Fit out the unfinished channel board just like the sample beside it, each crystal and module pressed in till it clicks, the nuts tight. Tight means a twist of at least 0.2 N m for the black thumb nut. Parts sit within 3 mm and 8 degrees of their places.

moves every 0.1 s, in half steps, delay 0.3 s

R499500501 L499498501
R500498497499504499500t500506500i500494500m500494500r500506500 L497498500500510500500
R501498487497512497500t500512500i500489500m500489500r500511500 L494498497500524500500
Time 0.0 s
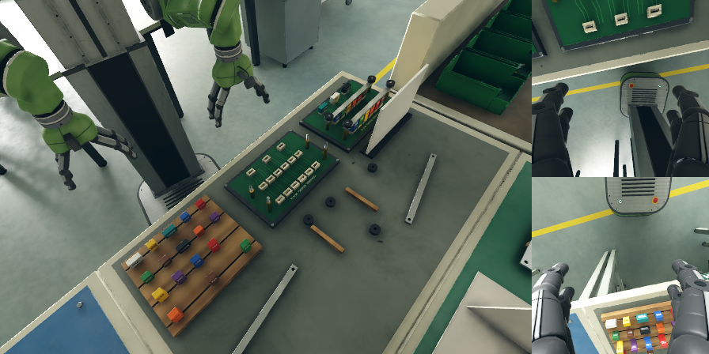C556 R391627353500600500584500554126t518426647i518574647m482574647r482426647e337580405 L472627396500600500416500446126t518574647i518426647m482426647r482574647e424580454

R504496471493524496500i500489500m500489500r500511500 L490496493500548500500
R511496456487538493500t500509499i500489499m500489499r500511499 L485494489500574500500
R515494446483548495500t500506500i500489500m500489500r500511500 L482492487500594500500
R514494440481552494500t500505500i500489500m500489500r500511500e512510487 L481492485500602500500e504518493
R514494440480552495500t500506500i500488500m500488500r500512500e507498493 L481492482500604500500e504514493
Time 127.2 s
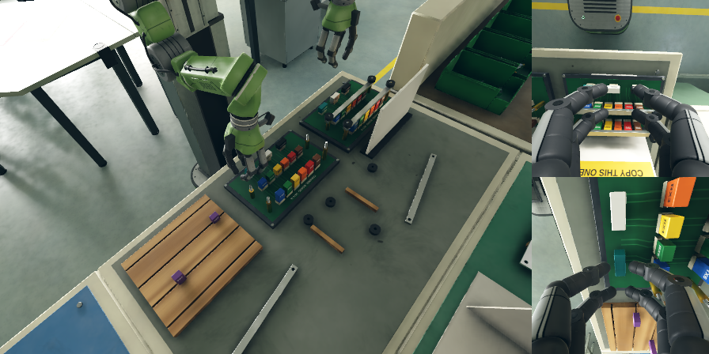C556 R475645358488599488572500430024t518479645i518519646m482515645r482485645e430602420 L540620435500600500569500572032t518524647i518476647m482476647r482524647e494580494

R499446502m500502501
R499466502
R499484502
hold
hold
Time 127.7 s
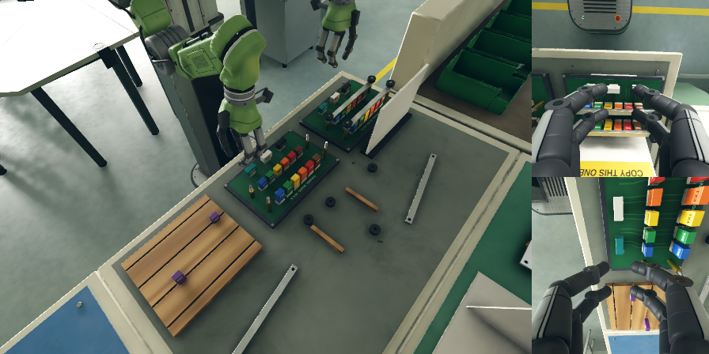C556 R475628358488599488572500430025t518479647i518521646m482520646r482480646e432596417 L540620435500600500569500572032t518524647i518476647m482476647r482524647e494580494

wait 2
Rt500499500i500501500r500499500
Rt500492502i500508502m500508502r500492502
Rt500475505i500525505m500525505r500475505
Rt500461503i500542503m500542503r500458503
Rt500457498i500545498m500545498r500455498
Rt500470495i500532495m500532495r500467495
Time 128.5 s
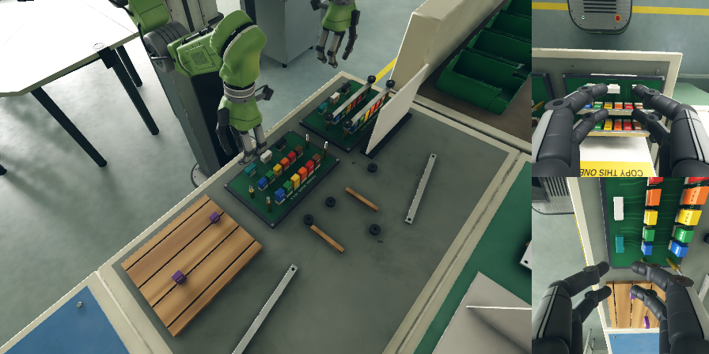C556 R475627358488599488571500430028t518478647i518522647m482522647r482478647e433594417 L540620435500600500569500572032t518524647i518476647m482476647r482524647e494580494

Rt500483496r500483496
Rt500494498
hold
hold
R515494507500498500500t500506500i500497500m500498500r500503500 L493506515
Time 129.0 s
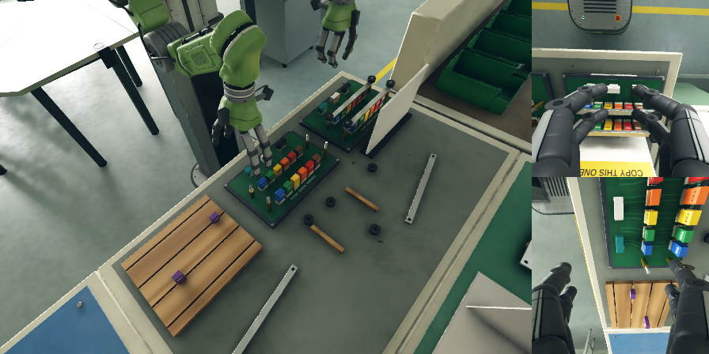C556 R475627358488599488571500430126t518428647i518572647m482572648r482428647e433594417 L540620435500600500569500572032t518524647i518476647m482476647r482524647e494580494

R537488514501496498500t500512500i500491500m500492500r500509500 L488514531e480502525
R567480525502494497500t500512500i500488500m500489500r500512500e512492494 L485524549e469506539
R592474534504492495500t500509500i500489500m500489500r500511500 L483528558
R610470538507492495500t500506500i500489500m500490500r500511500 L486526550
R614468539507490495500t500505500i500489500m500490500r500511500 L491516534
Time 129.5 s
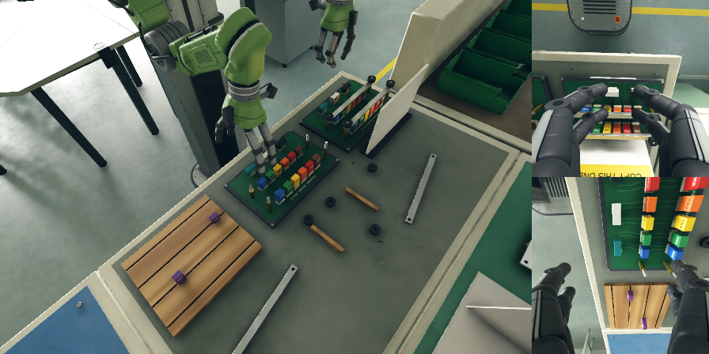C556 R478626359488599488572500431122t518432647i518570647m482571647r482430647e434593416 L538622438500600500569500572032t518524647i518476647m482476647r482524647e492581496

R617468539507490495500t500504500i500489500m500490500r500511500 L495508516
R617468539506490492500t500505500i500489500m500490500r500511500
R616466540506490492500t500507500i500489496m500489499r500511497
R613466540506490492500t500508500i500488492m500489496r500511493
R615466542506490492500t500508499i500488486m500489490r500512487
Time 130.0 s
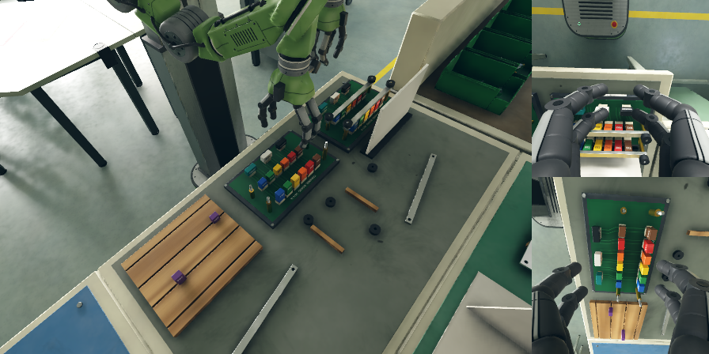C556 R506619368492599492578501437093t518444647i518552647m482554647r482447647e450583411 L536627448500600500569500572032t518524647i518476647m482476647r482524647e486583504

R613466540506490492500t500508497i500488487m500487485r500512486
R602468535505492494500t500508493i500489491m500489487r500511490
R587472528505492494500t500509490i500489496m500490492r500510495
R561480520t500510488i500494499m500490498r500509499
R536486513502496494500t500511490i500495500m500494500r500505500
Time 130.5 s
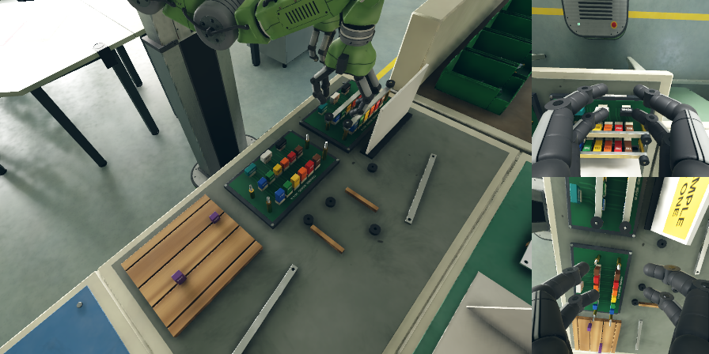C556 R537611379497600497583501444062t518455646i518533634m482536638r482466635e472575408 L536627448500600500569500572032t518524647i518476647m482476647r482524647e486583504

R513494505t500509494i500495500m500495500r500505500
Rt500508497m500495500
Rt500507499
R496498499t500506500
Rt500504500r500501500
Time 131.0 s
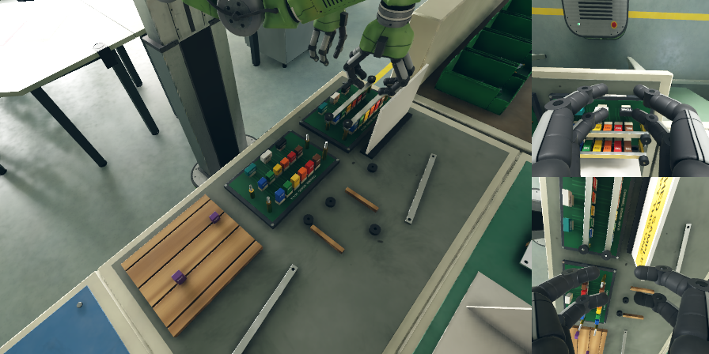C556 R552607384499600500585500448036t518471632i518523631m482524631r482477631e483569408 L536627448500600500569500572032t518524647i518476647m482476647r482524647e486583504

Rt500500499i500497499m500497499r500503499
R496498499t500505497i500490495m500490495r500510495 L498498499
Rt500501499i500498499m500498499r500502499
Rt500501501i500503501m500503501r500498501
Rt500499502 L497500500
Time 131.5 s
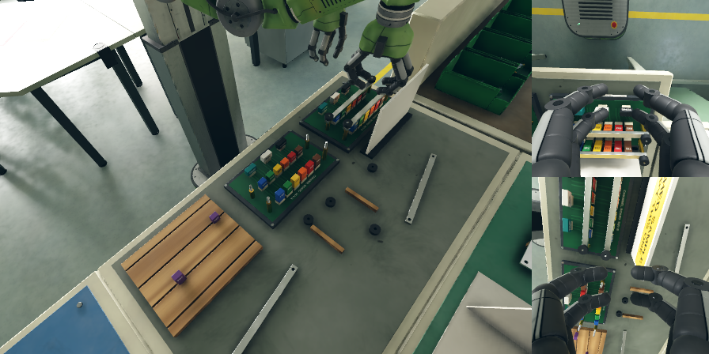C556 R552607384500600500585500448025t518478631i518520630m482519631r482480631e482569408 L536627448500600500569500572032t518524647i518476647m482476647r482524647e486583504

L497500500
hold
B502500500
B509499500
B520497500
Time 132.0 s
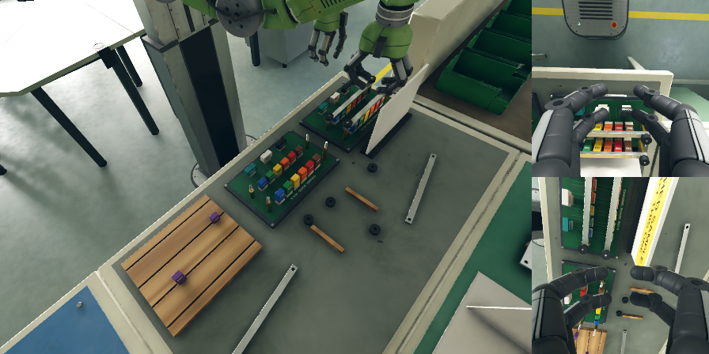C556 R552607384500600500585500448024t518480631i518519630m482519631r482481630e482569408 L536627448500600500569500572032t518524647i518476647m482476647r482524647e486583504

B530496500
B539495500
B546494500
B551494500
B552494500
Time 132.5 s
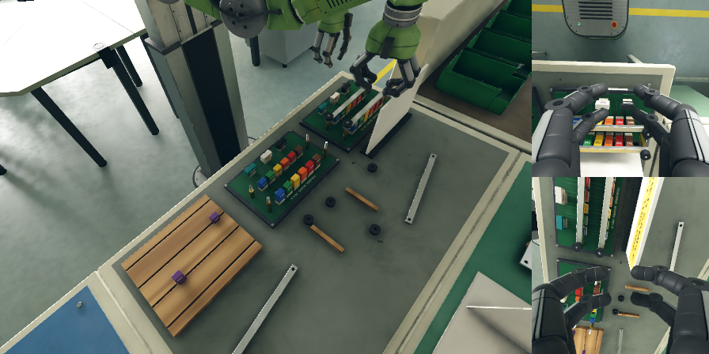C556 R555606379501600499585499448024t518480631i518520630m482520631r482481630e487569402 L539627444500600500569500572032t518524647i518476647m482476647r482524647e491583498

B552493500
B549493500
B545494500
B538495500
B530496500
